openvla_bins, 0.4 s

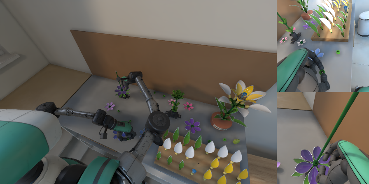R -109 -26 927, -19 72 67, -42 -67 61, 4, tips 18 33 104, 18 61 106, 6 44 71, -10 40 63, -21 39 57. L -56 272 704, 16 84 52, -97 23 -7, 3, tips 18 -33 106, 18 -59 108, 6 -44 65, -10 -42 58, -21 -41 53. Base. Camera 761, -10 -64 -76

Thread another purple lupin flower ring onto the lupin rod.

171 150 83 132 141 141 29 128 128 128 128 128 128 128 128 128 128 128 129 128 128 128 112 55 136 124 111 108 0 128 128 128 128 128 128 128 128 128 128 128 128 128 128 128 128 128 128
